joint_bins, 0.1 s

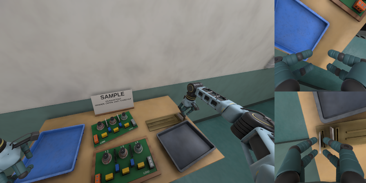R joints 67 55 -67 59 77 -86 -86, 543 -462 53, 0 0 -100, 4 100 0, 13, tips 19 -15 131, 19 14 131, -19 14 131, -19 -14 131. L joints 111 99 -103 135 -87 98 -110, 320 357 175, 0 0 -100, -82 -57 0, 30, tips 19 23 109, 19 -23 109, -19 -23 109, -19 23 109. Torso joints 653. Base. Camera 139 -17 590, 80 -15 -58, -19 -98 0

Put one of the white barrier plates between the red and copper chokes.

127 128 128 128 128 129 128 30 128 128 128 128 128 128 128 128 128 128 128 128 128 128 128 128 128 128 128 69 128 128 128 128 128 128 128 128 128 128 128 128 128 128 128 128
